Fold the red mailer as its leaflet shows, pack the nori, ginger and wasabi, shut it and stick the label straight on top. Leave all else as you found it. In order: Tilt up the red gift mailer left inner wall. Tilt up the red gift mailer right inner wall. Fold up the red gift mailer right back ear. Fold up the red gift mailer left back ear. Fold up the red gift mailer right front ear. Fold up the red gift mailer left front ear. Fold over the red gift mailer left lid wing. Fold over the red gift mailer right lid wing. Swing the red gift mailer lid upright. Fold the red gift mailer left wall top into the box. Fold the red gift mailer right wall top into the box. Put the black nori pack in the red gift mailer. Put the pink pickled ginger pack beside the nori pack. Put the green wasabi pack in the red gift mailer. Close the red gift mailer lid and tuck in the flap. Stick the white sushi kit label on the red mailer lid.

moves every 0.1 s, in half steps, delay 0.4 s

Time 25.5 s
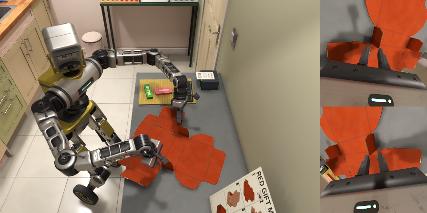C546 R497741399529593522461533414024e414700370 L524741461503593464462468413024e490696543

R398524520492496518500 L419526563520502506500e485494545
R403532517491496517500 L424532559518502505500e486500535
R416544516493498515500 L432542553515504505500e487510529
R440540513496500510500 L452538537510502504500e489510524
R473520506498500504500 L477520516
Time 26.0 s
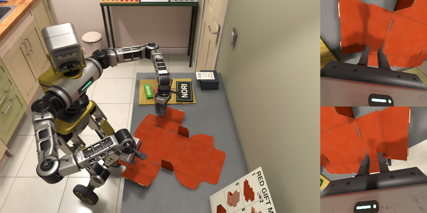C546 R469748403514598514460519410024e400700363 L502748479499598481461482410024e486696558

hold
L501500499
hold
R500508500 L500508500
R500520500 L500520497501500499500
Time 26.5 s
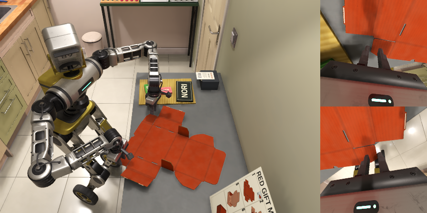C546 R454755406505599509460511409024e392702360 L489755489496599490460489409024e483697566

R500530500500498503500 L500528497
R501532499 L499530496
R504524504 L499524493501500501500
R507512513 L495512486
R507502513 L493502484
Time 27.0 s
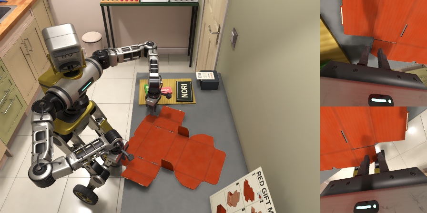C546 R454758406504599510460510409024e392703360 L489758488496599490460490409024e483698565

hold
R501498504 L497500491
R501492504 L496494493
R504476510504500499500e501486499 L496478490493500501500
R507452516510500496500e496480496 L493454484489500503500
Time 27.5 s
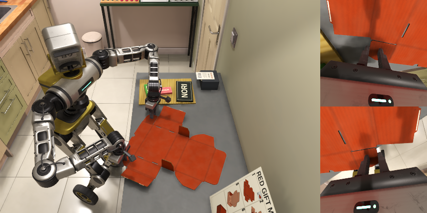C546 R455762408504600509460510409024e394705361 L489762487496600492460491409025e484699562

R512440527516498493500e500480497 L488440473484502507500
R516442537519498491500 L481442463481502509500
R521452549521498491500 L479452451479500509500
R524464557521498491500 L475464444479500509500
R525478561521500491500 L472478438479502509500
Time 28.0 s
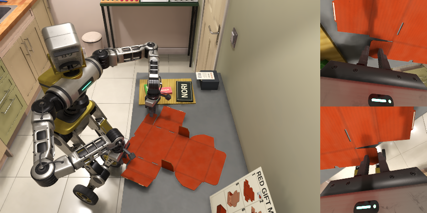C546 R455755409505599512460513409025e394702361 L488755485495599489461488409025e484698563

R527494563520500492500 L471494437480502511500
R527510563520500492500 L472512438481500509500
R524526560520498492500 L473528440481500509500e506524478
R521542551517498495500 L477544450483500508500e503528480
R519554543513500496500 L481558460487500507500e502532484
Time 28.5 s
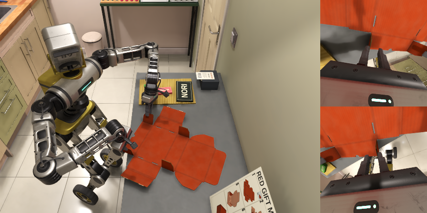C546 R461743422513595528462531413024e397700362 L483743472488595472461469413024e486696560

R513554534510500496500 L485556467490500504500
R508558523 L491558479
R505548511 L495548489
R501524504 L499524496
hold
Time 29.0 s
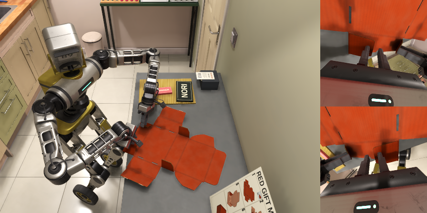C546 R467752436517589542465546418024e402708365 L476752458481589458464454419024e487702554

hold
hold
hold
hold
hold
hold
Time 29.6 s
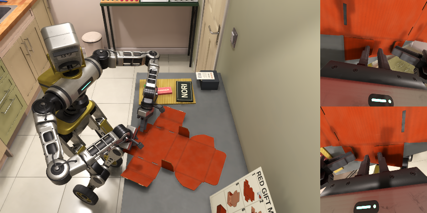C546 R467758437519588543465547419024e403712366 L476758457482589457464454419023e487706552

hold
R497482491 L503484509
R489446477 L511450523
R481430454e462460475 L520432544
R472440438500500500500 L527438563501500499500
R475452427490500504500 L535450569509500495500
R484458425480502505500 L545458562516500491500
R522472430476504498500 L567472530515498483500
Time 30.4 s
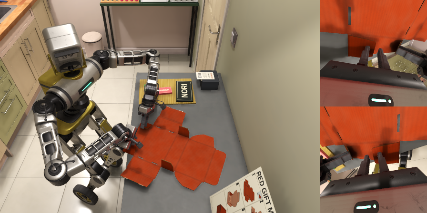C546 R466751434518588543465547419024e402709365 L478751460481589458464454419024e487704554

R560488435478504491500 L588488497508494476500e511480476
R581500443479504487500 L598500478503494475500e512486472
R586504446479506484500 L600502474502494473500e512494466
R586504446479506481500 L597504471501494472500e512498464
R586504446479506481500 L598504470499494473500e512496461
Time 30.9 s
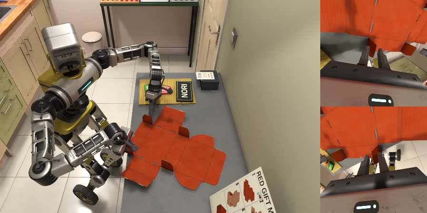C546 R464740417518593532463537415024e394701361 L488740474489593465462463415024e484696564

R588504447481506483500 L598502470499494473500
R588502447481506483500e538496519 L598502470499494473500
R589502446479506481500e540494522 L597504471499494473500
R589504446479506481500e539494524 L597504471501494475500
R588506447481506483500 L598504470501494475500
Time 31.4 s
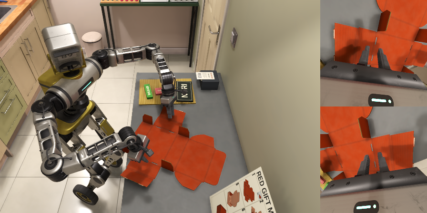C546 R489740400534593512464524410024e403699364 L518740466515593467459476412024e488694554

R588506447481506483500 L598506470499494473500
R585522453485506484500 L591522468501496477500
R580542462489504488500 L581542467500498483500e502518429
R573564472493502493500 L570562464
R564568480 L556570466
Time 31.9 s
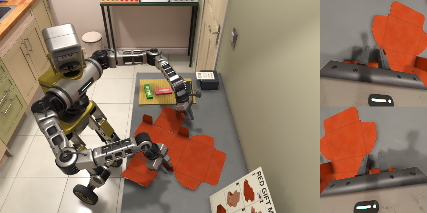C546 R512741385548587493462514409024e415698371 L544741459539587469459486410024e490695542

R538548491 L532550478
R513518499
hold
hold
hold
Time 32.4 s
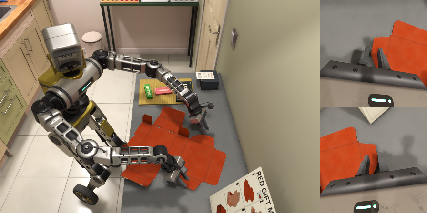C546 R531754377554583486460510409024e429704385 L563754451547583470460490409024e490701522

hold
hold
L500502500
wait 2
L499500499
hold
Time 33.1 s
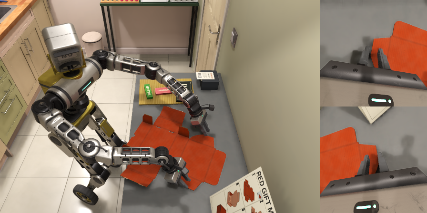C546 R532755377554583486460510409024e430705387 L564755450547583470460490409024e489702520

R500504500 L499506499
R499514499 L500516497499500499500
R500522497 L502522496
R500524497 L502524496
R501518504500502500500 L499518493
R505508514 L495508486
R507500516 L493500481
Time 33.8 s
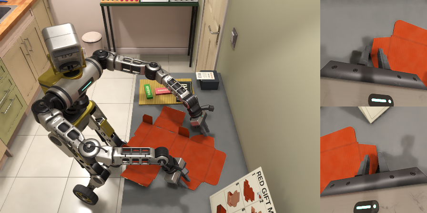C546 R532757377554583486460510409024e430706387 L564757450548583470460490409024e489704520

R504496510 L495496489
R507482513503498497500 L493482484494500503500
R509460521510498493500 L491460479489502505500
R515448533517498492500 L484448468483502508500
R519452546521498491500 L477452456479502509500
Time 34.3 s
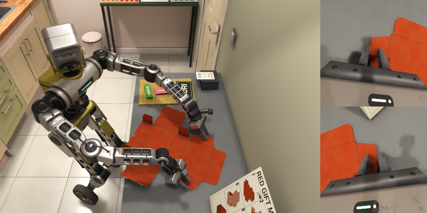C546 R532760378554583485459510409024e431707389 L563760448548582470460490409024e488705517

R524464557523498489500 L473464446476502509500
R527478563526498489500 L471480437476504512500
R526488550524500491500e508500514 L477488447477500511500
R523498550523498489500e507506513 L477498450477500511500
R521514549520498489500 L477514453479500509500
